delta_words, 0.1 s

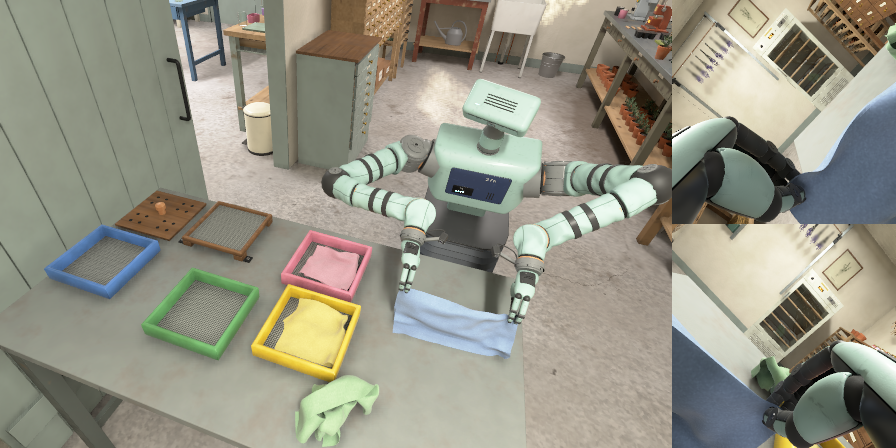R 208 738 662, -13 91 -40, -30 -42 -86, 0, tips 13 34 103, 17 45 104, 4 44 103. L 451 739 578, -14 91 -39, 30 42 86, 0, tips 13 -34 104, 18 -45 105, 4 -44 105. Base. Camera 858, 3 63 77, 100 -4 0

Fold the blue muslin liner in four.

R right 0 tipaway 0t500508497i499495498m500500500 L right 0 tipaway 0t501489496i499510496m499502498 B500500500
